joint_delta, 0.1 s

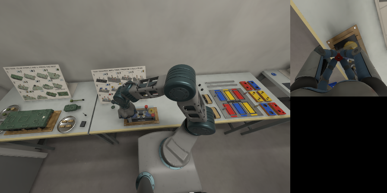R joints 48 -118 29 101 0 50 144, 308 256 96, 0 0 -100, 29 -96 0, 20, tips 0 -19 157, 19 0 157, 0 19 157, -19 0 157. Torso joints 572. Base. Camera 13 158 753, 58 -4 -82, -7 -100 0

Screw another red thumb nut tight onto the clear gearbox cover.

R510492503492501504737502t500498500i502500500m500502500r498500500 B500500500
